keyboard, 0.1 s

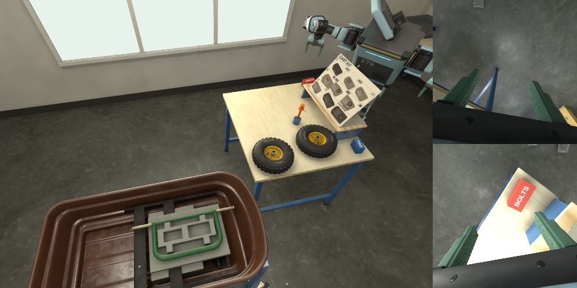R 738 955 1695, 1 100 0, 86 -1 -51, 88. L 1314 954 1157, -1 100 0, 58 0 -82, 76. Base. Camera 1227, 0 77 64, 100 0 0

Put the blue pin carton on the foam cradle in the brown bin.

B 14 16 -2.4
